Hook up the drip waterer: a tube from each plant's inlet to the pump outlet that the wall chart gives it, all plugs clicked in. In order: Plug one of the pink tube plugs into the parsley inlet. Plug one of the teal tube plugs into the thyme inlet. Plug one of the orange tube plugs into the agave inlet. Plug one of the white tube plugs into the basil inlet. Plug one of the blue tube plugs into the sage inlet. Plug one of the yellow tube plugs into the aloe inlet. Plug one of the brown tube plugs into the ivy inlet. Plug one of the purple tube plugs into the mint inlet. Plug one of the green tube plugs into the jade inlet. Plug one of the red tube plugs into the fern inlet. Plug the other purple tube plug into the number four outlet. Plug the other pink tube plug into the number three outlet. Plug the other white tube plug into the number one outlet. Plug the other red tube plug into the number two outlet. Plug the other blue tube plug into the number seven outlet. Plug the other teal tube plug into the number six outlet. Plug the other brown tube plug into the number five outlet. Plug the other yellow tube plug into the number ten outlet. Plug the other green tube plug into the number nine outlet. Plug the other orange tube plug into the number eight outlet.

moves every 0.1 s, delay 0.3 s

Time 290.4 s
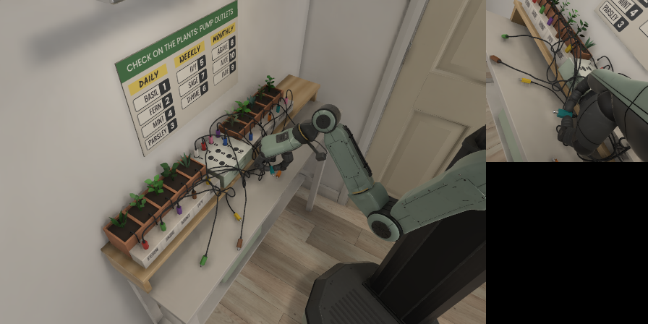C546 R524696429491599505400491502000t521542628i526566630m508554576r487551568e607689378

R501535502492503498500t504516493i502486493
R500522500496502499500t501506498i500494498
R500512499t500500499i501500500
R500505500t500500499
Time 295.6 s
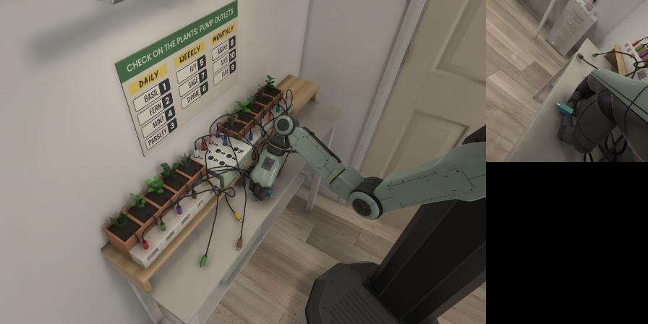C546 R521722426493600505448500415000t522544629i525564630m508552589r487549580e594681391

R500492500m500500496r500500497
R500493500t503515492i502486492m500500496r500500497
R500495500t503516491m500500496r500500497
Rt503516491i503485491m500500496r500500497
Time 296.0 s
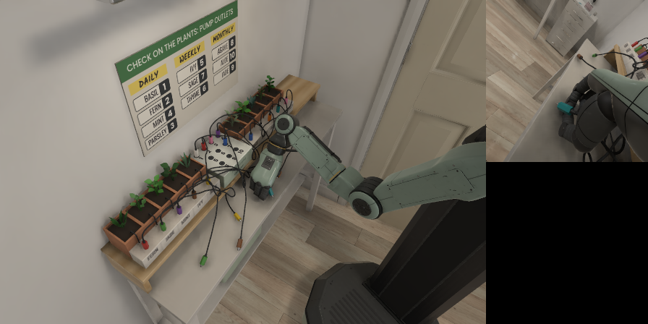C546 R521721426493600505448500415000t522548627i527561628m508552585r487549576e594681391

Rt503517490i503484490m500500496r500501497
Ri503485490m500500496r500501497
Rt503518490m500501497r500501497
Ri503486491
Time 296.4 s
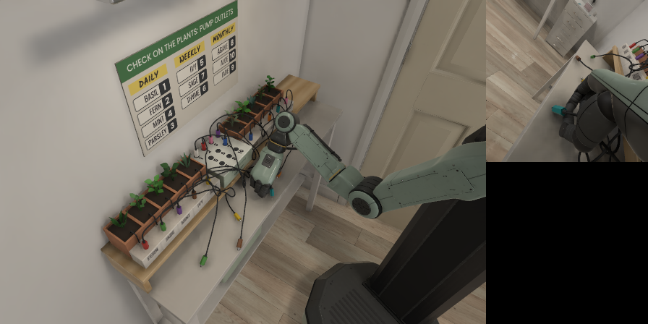C546 R521719426493600505448500415000t522548628i526560629m508552580r487549572e594681391

R500499501t502509494i501495495m500500503r500499502
R501498502t501494499i499509500m500498508r500499507
R501497502t501485502i498518501m500500511r500499510
R501497502t500484503i498518502m500500508
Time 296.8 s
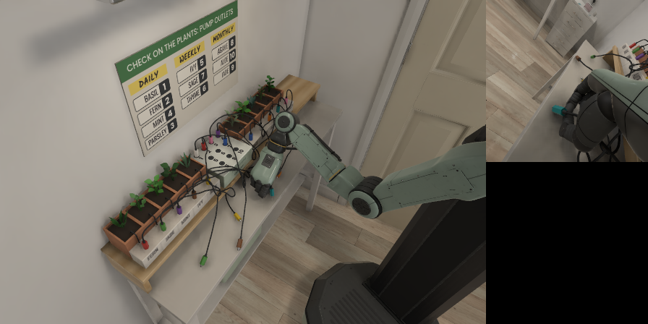C546 R521719426493600505448500415000t521548628i526560629m508553577r487550569e594681391

Rt500490501m500501505
Ri500503501
hold
Ri500499500
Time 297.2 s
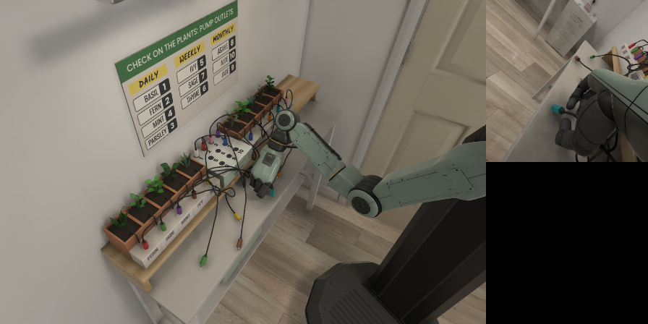C546 R522718427493600505448500415012t522534629i524578630m508552588r487549579e594680392

Rt500501500
R500500500500500501500
R501500498501498503500
R503499497502496505500
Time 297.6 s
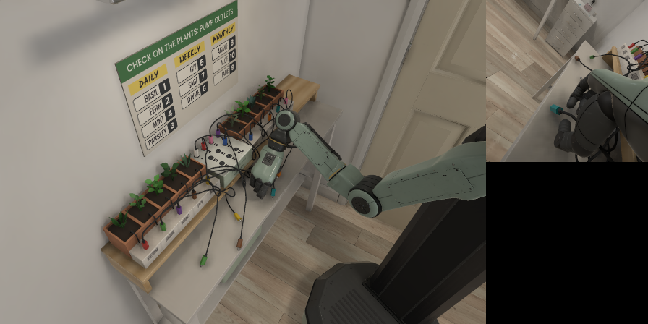C546 R522718427493600505448500415014t522533628i524579631m508553589r487549579e594680392

R507499494504492509500
R510499492505488513500
R511500490506486515500
R510500490506486515500
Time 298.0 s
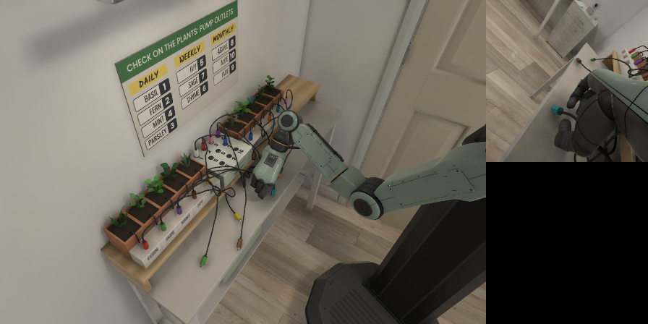C546 R522718426487599507452499412013t522534628i524579631m508553589r487549579e595682391

R507500493505489511500
R504500496503493507500
R502500498
hold
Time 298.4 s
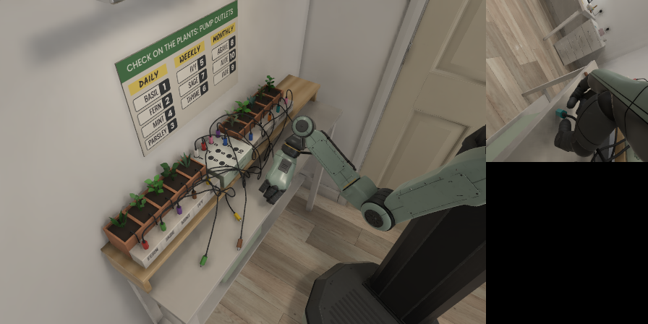C546 R526717422463592510471499404013t522534628i524579631m508553589r487549579e603686385

R500500500500500500500
hold
hold
R498501500500498501500
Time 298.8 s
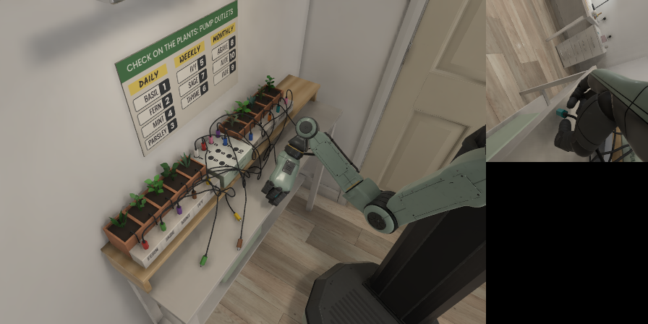C546 R526717421459591510475500403013t522534628i524579631m508553589r487549579e605687383

R495503501501496503500
R492504502501494506500
R489505502501492508500
R489506502502492509500
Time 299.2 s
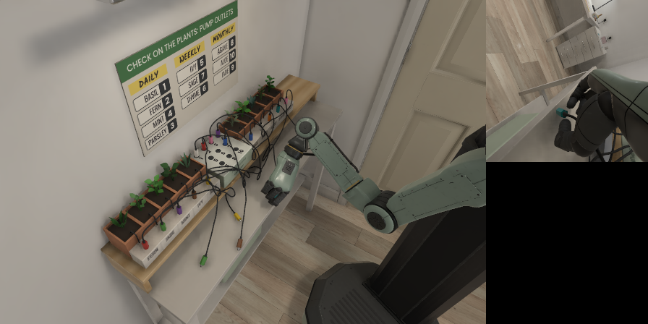C546 R526717421457590510477500403013t522534628i524579631m508553589r487549579e605687383

R490506502502493508500t500501500i500498500
R494506501501495505500t500504500i500495500
R497505501500497503500i500495500
R499503500t500504500i500495500
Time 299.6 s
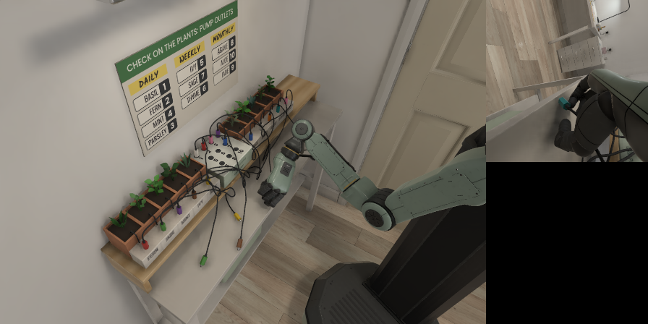C546 R521720422446584506489500401013t522534628i524579631m508553589r487549579e604687385

R500502500i501495500
Ri501495500
Rt500502500i501495500
Rt499502500i500496500
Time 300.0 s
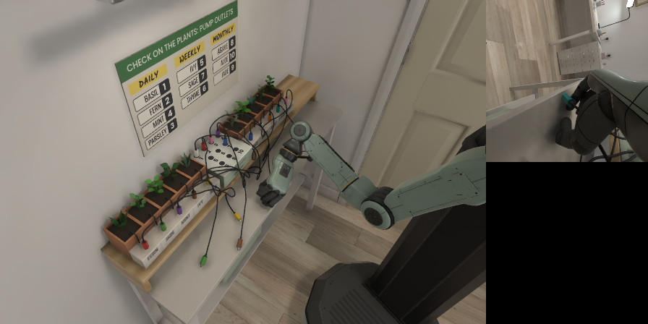C546 R519721422443582504493500400006t522538629i524574630m508553589r487549579e603686386

Rt500503500i500496501
Rt500504500i500496501
Rt500504500i500496501
R501502501500502500500t500504500i501495500
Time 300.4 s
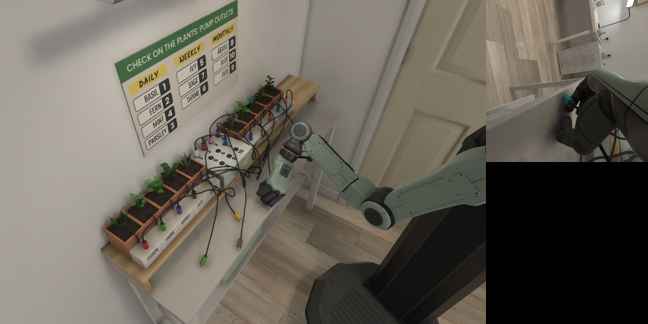C546 R519721422443582504493500400001t522540629i524569630m508553589r487549579e603686386

R502501500500505500500t500504500i501495500
R502500499500512499500t500504500i501495500
R502500498500519499500t500504500i500496499
R502500498500524500500t500505500
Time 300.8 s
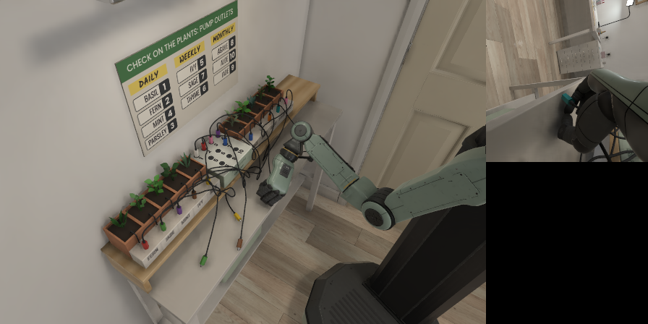C546 R519721422443582505490500400000t522545629i525564630m508553589r487549579e604686385

R502500497500526501500
R501500497500527501500t500506499
R501501497500527500500t501506499
R501501497501526500500t500504498i500499499
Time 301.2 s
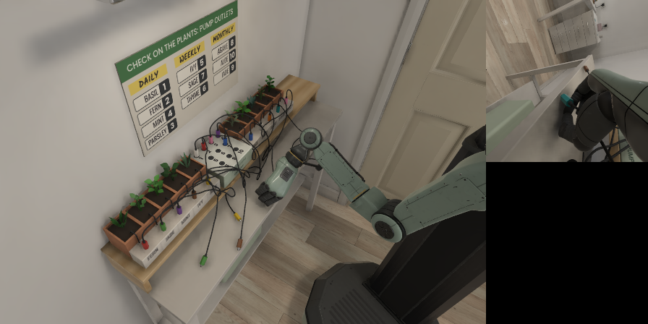C546 R520721423447582522462500408000t522547630i525562631m508553589r487549579e610690377

R500501497501526500500t501506496i501494497m500500499r500500499
R500501497500527500500t502512492i502488493m500500496r500500497
R500501498500527501500t504518488i504483488r500500496
R500501498501526501500t504519487i503482487m500500496
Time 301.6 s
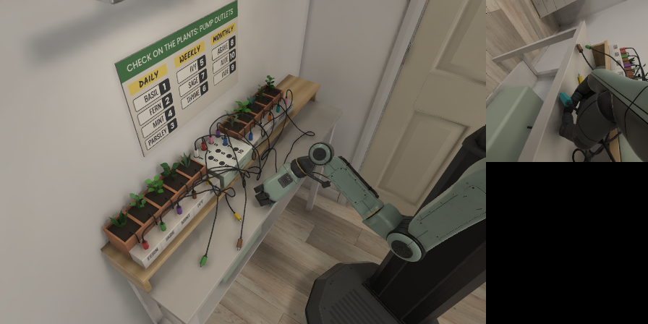C546 R521721423460582541429500430000t521549630i525563631m508553589r487549579e618694365

R500501498501526500500t504519488i502483488m500500496r500500497
R499500499500527500500m500500496r500500497
R499500499500527501500m500500496r500500497
R499500499501526501500m500500496r500501497
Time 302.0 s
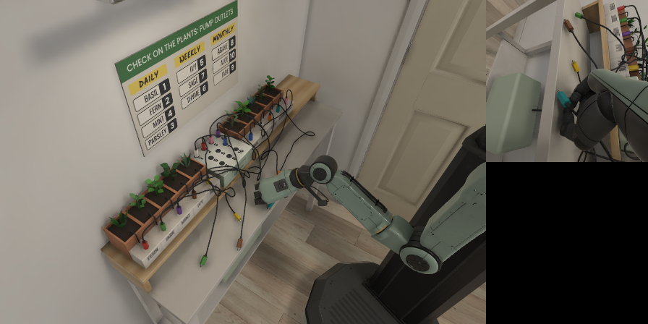C546 R522721422480582553407501464000t521550628i526562630m508553584r487549575e625695357

R499500500501526500500m500500496r500501497
R498500500501526500500m500500497r500501497
R498500500501525500500m500501498
R499500500501520500500t504511493i502491493m500500502r500500501
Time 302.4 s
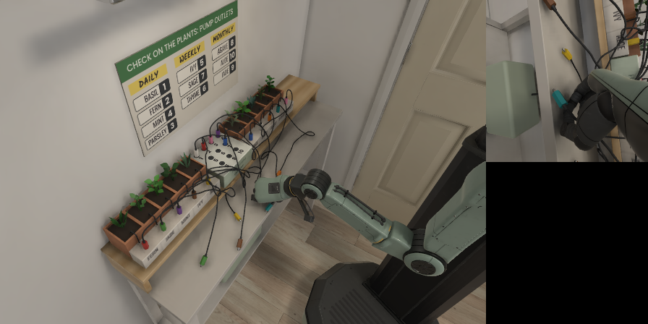C546 R522721422502582557400500503000t521550628i526562630m508553579r487550571e625695355

R500501500500514500500t502496498i499505498m500500507r500499506
R500501500500507500500t502486502i498516501m500499507r500498510
Rt501485501i498516501m499500509
R500499500499501501500
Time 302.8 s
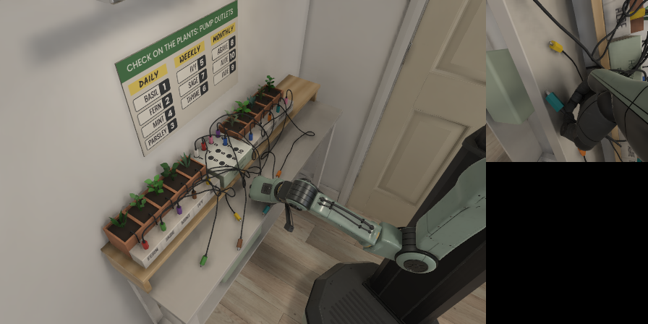C546 R523721422521582554407500536000t521550628i525562630m508553578r487550570e619694357

R500498500497501501500t500493500i499506501m500499504
R501494501492500503500t500498500i500502501m500500502
R501491502486500506500i500500501
R502491502481500509500i500499500
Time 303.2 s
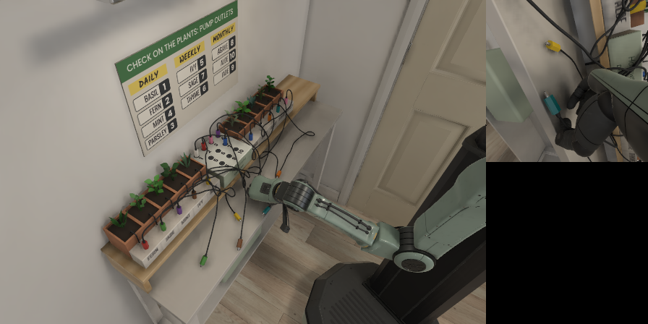C546 R523721422522583551408500540011t522535629i523578630m508553588r487548579e617694357

R502495502478500510500
R502497503477500510500
R502499503476500510500
R503500503476500510500
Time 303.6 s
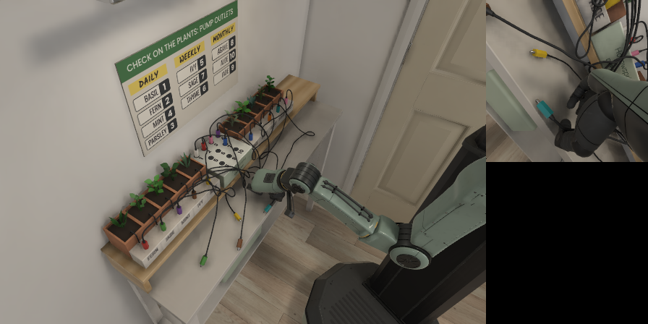C546 R523718422513594531408500540013t522534629i523579631m508552590r487548579e616694360

R503500503478500510500
R502500502483500508500
R501500501489500505500
R500500500494500502500
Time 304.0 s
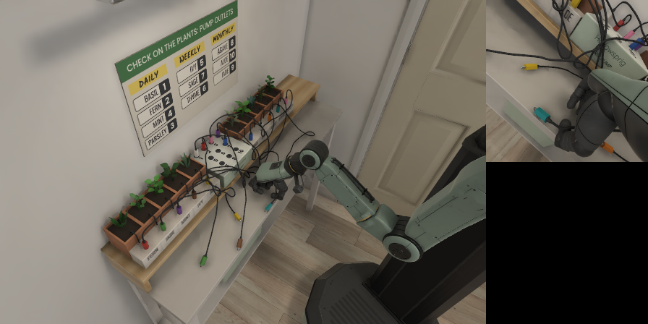C546 R523718422498600495408500539013t522534629i523579631m508552590r487548579e615693365

hold
hold
R502500496500503500500
R503500491500507500500
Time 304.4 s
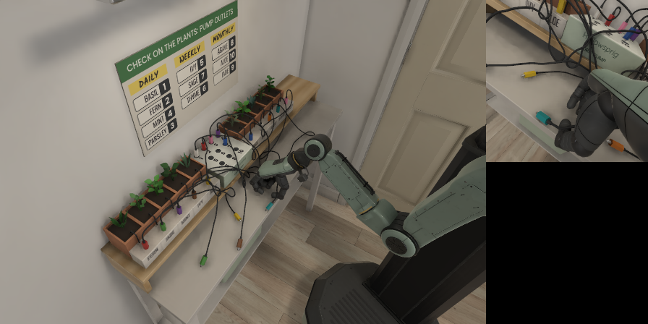C546 R523718421492598481408500539013t522534629i523579631m508552590r487548579e615693368

R505500484501511500500
R507500480501513500500
R506500483500511500500
R504500489500508500500
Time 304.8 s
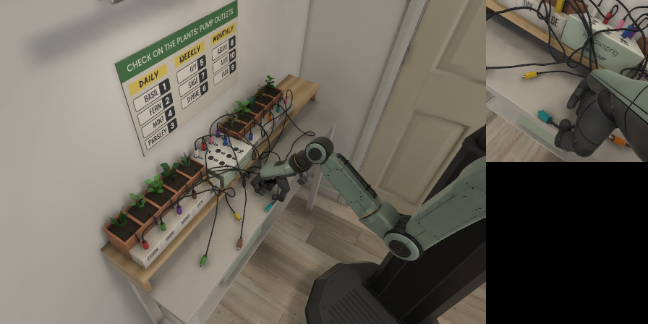C546 R524718419490598481411500546013t522534629i523579631m508552590r487548579e616693366

R502500495
hold
hold
hold
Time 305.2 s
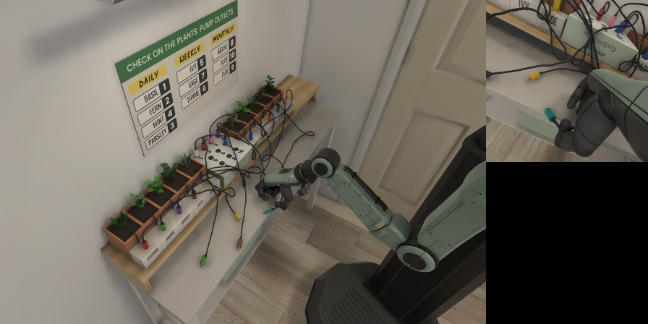C546 R526718412487598484419500559013t522534629i523579631m508552590r487548579e623695359

R497500502500498500500
R494499504500497499500
R491498506501495499500
R489498508501493499500
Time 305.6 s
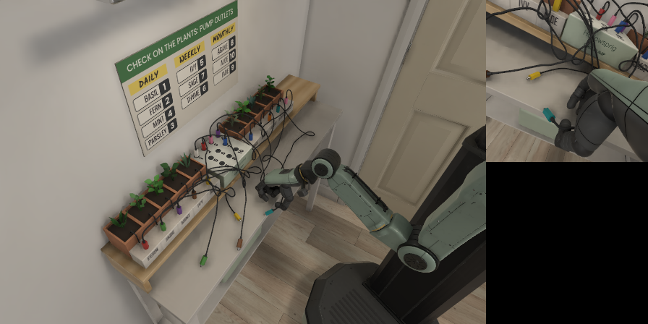C546 R526718412488598484419500558013t522534629i523579631m508552590r487548579e623695358

R488497508501493500500
R488498508501493500500t500498500i500502500
R489497507501493499500t500495500i499505500
R491496506501495499500t500492501i499508500
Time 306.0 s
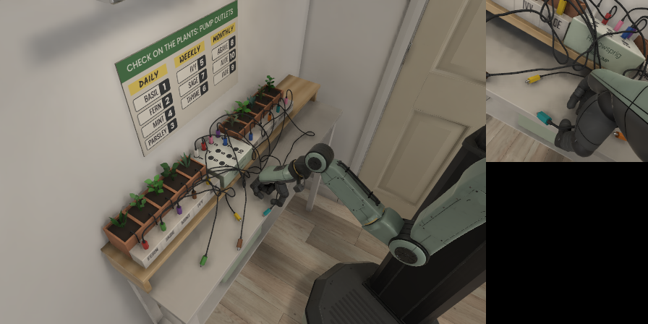C546 R522717415490598484414500551013t522534629i523579631m508552590r487548579e619694362

R495496503501497500500t499490502i498510501
R498496501t496489508i498510507
R500496500t495489512i498507510
R500496500t498493510
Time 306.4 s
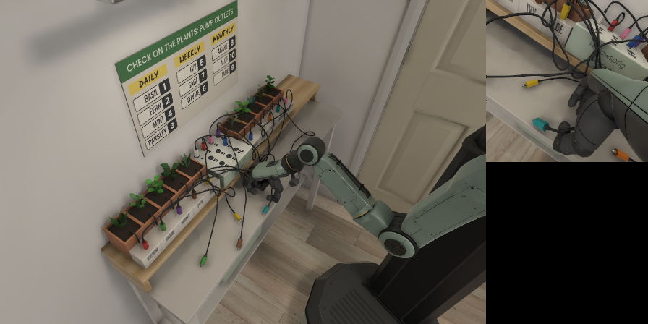C546 R518716418493598484410500543023t522527629i522586631m508553590r487548579e613693367

R499496501t499498504i499504505
R499496501t501500501
hold
Rt501499501
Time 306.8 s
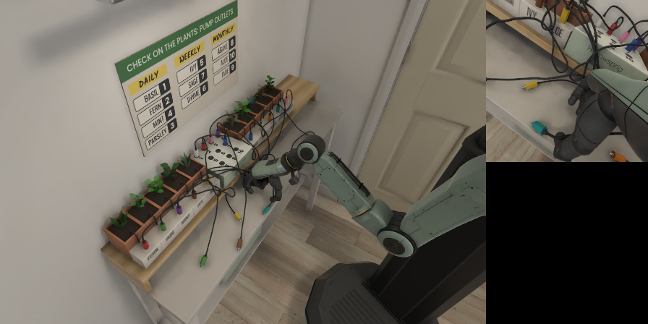C546 R517714418493599485410500543040t518515641i520595641m508553590r487548579e612692368

R500499500
hold
hold
hold
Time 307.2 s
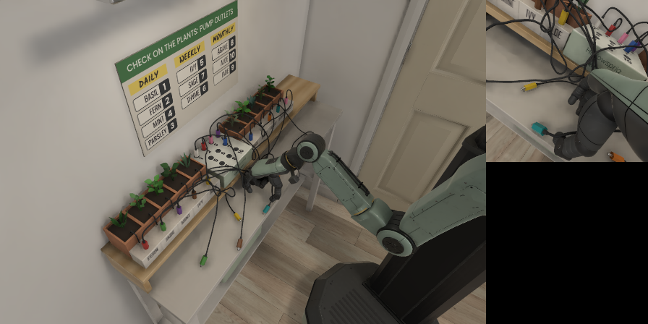C546 R517714419493599485410500543041t519515642i519598643m508553590r487548579e611692368

hold
hold
hold
R500499500
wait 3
R500502500
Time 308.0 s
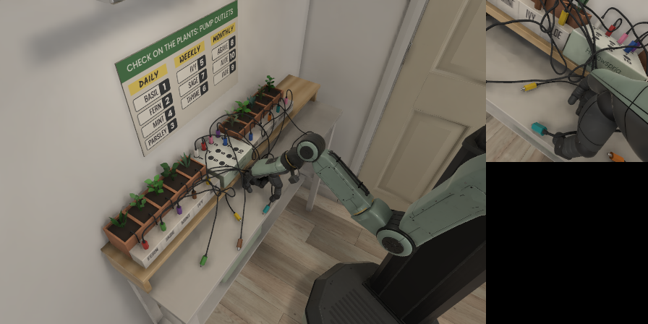C546 R517713419493599485410500543041t519515642i519598643m508553590r487548579e611692368

R499505500
R498508501
R497509502
R498508501
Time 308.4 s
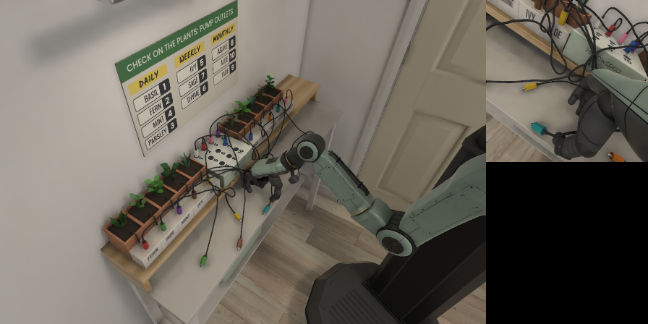C546 R517714419493599485410500543041t519515642i519598643m508553590r487548579e611692368

R499505501
hold
hold
R500500500
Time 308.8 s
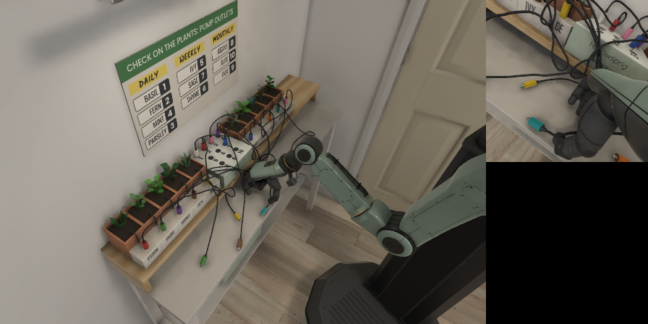C546 R516717419493599484410500543041t519515642i519598643m508553590r487548579e612692368

hold
hold
R501500501
R503500503
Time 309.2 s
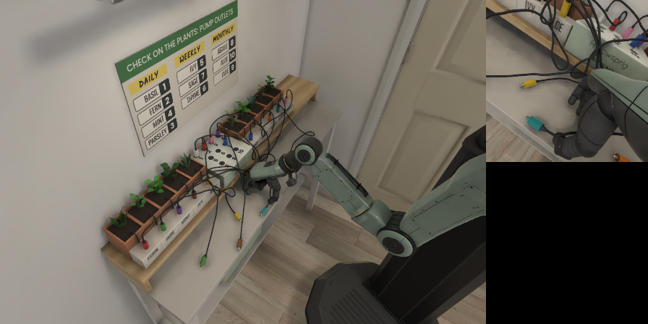C546 R516718419493599485410500543041t519515642i519598643m508553590r487548579e612692368

R505501506
R507501507
R508500507
R509500505
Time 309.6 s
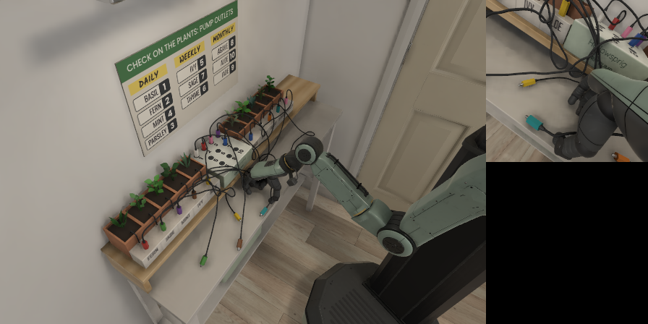C546 R517718420492599485410500543041t519515642i519598643m508553590r487548579e612692368

R510500504
R510500503
R508500502
R506500501
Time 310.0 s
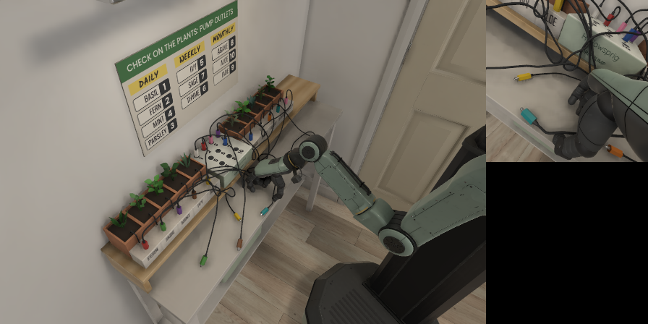C546 R521718423492599485410500543041t519515642i519598643m508553590r487548579e613692369

hold
hold
hold
hold
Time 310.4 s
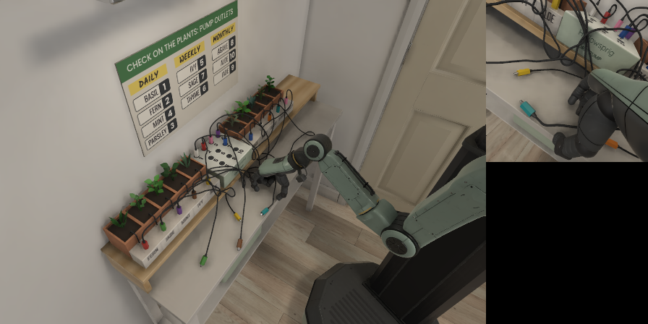C546 R524718424492599485410500543041t519515642i519598643m508553590r487548579e615693368

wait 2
R501498498499501500500
R502497495499503500500
R504495492500506500500
R505494490500507501500t500502497i500498497
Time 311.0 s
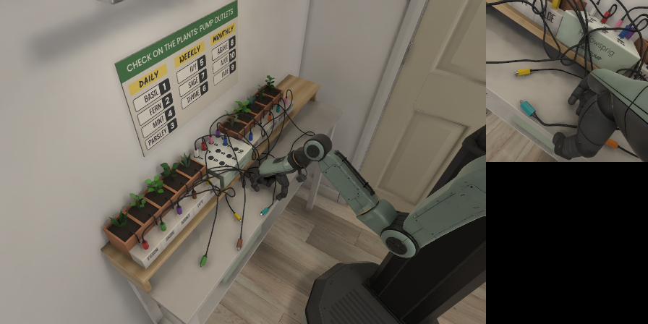C546 R524718424493598484410500543041t519515642i519598643m508553590r487548579e615693368

R504494488499507501500t502505491i502494492
R502495489499507501500t503508487i503492488
R500497490499507500500t502509490i502491491
R498497489499506500500t501510495i501491496
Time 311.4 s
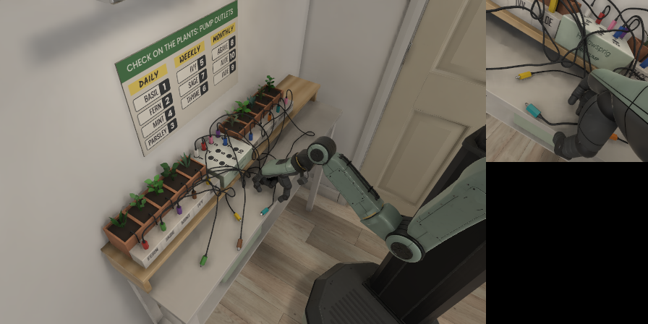C546 R525716420490598484414499551039t519516641i519596641m508553590r487548579e617694365

R498498489499505500500t500509498i501490499
R498499489499505501500i501495500
R497500490499504501500t500503500i500496500
R496502491500502500500t501500500i500498500
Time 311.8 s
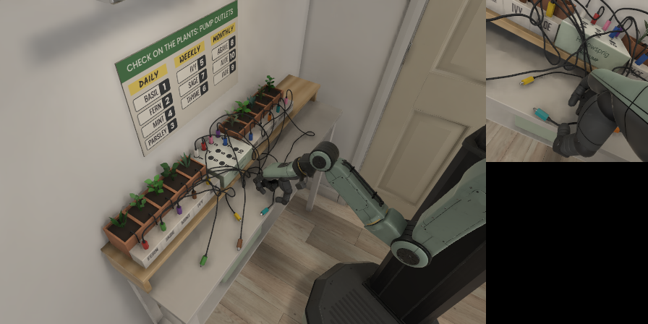C546 R525714415488598484419500559021t522528629i522584631m508553590r487548579e620694361

R496503492t501500500
R496503491t500498500
R496503491t500501499i501497499m500500499r500500499
R496504492t500501500i500499500m501500500r500500501
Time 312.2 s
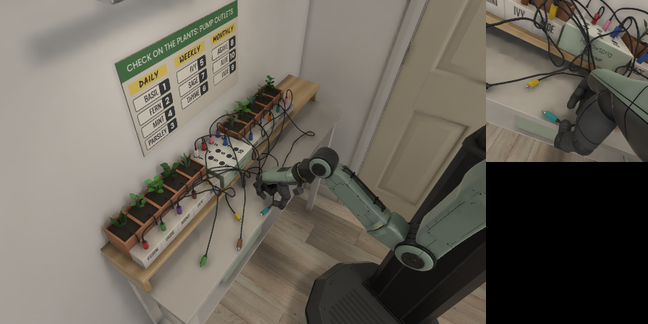C546 R524714411487598484423500563014t522532629i523579631m508553590r487548579e621695359

R497504494i500499500m501500500
R499504496t500501501i500501501m500500501r500500501
R500504498i500501500m499500500
R500504499
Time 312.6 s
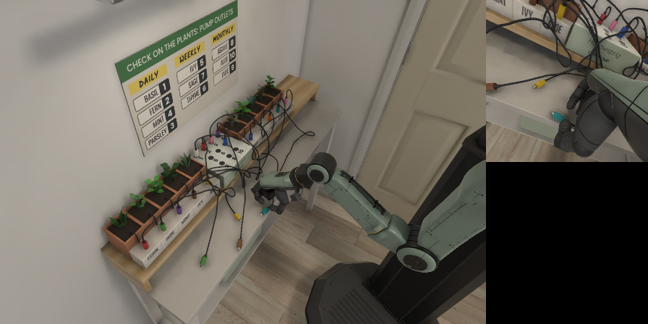C546 R522716407487598484422500563013t523533628i524577630m508553589r487548579e622695358

hold
R500502500
hold
hold
